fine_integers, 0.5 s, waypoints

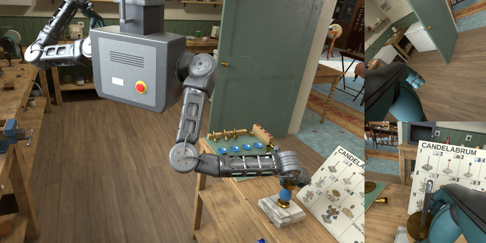R 114 -639 169, 36 25 -90, 58 -82 1, 51, tips 15 13 124, 24 79 125, 6 79 125, -10 43 56. L 325 501 572, 0 0 -100, -100 0 0, 96, tips 15 12 123, 21 -106 124, 4 -106 125, -13 -107 122. Base. Camera -868 -588 861, 81 37 -46, 44 -90 6
11433,-63903,16873,-28050,-8899,-6445,5096,1515,1313,12440,2372,7936,12519,604,7881,12500,-991,4303,5585,32491,50112,57177,-22202,22216,15,9600,1502,1197,12309,2111,-10565,12424,400,-10619,12530,-1256,-10691,12154,0,0,0

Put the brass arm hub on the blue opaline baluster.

11433,-63905,16373,-28080,-8909,-6414,5598,1514,967,12443,2389,8280,12534,603,8217,12510,-989,4306,5578,32483,50113,57195,-22206,22214,15,9600,1501,1195,12310,2112,-10563,12425,400,-10616,12531,-1257,-10692,12153,13,14,0
